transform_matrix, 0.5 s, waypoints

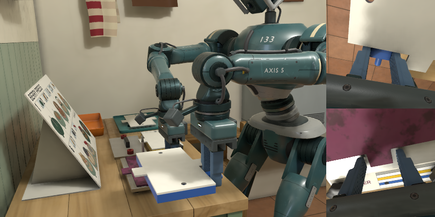R 500 42 29, -1 1 -100, -32 -95 -1, 47. L 594 309 110, 0 -1 -100, -32 -95 1, 29. Base. Camera 977 726 381, -54 -81 -23, -83 56 -4
right matrix: 0.947 -0.321 -0.008 0.500 -0.321 -0.947 0.012 0.042 -0.011 -0.009 -1.000 0.029; gripper: 0.047
left matrix: 0.948 -0.317 0.004 0.594 -0.317 -0.948 -0.009 0.309 0.007 0.008 -1.000 0.110; gripper: 0.029
base: 0.000 0.000 0.000

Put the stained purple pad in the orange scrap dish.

right matrix: 0.947 -0.321 -0.008 0.501 -0.321 -0.947 0.012 0.042 -0.011 -0.009 -1.000 0.033; gripper: 0.032
left matrix: 0.948 -0.317 0.007 0.594 -0.317 -0.948 -0.015 0.309 0.012 0.011 -1.000 0.111; gripper: 0.000
